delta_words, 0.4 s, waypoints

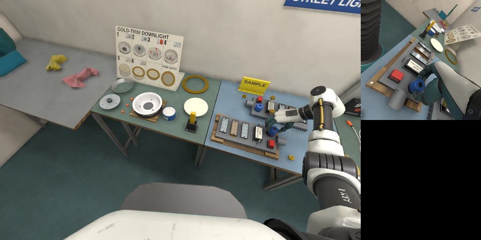R 464 631 383, 0 100 0, -95 0 32, 32, tips 16 21 124, 24 68 125, 6 68 125, -10 43 56, -22 42 51. Base. Camera 709, 0 82 57, 100 0 0

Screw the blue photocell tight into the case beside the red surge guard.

R down 5 away 2 tipaway 0 close 15t500510498i500496499m500496498r500500500l501499500 B500500500
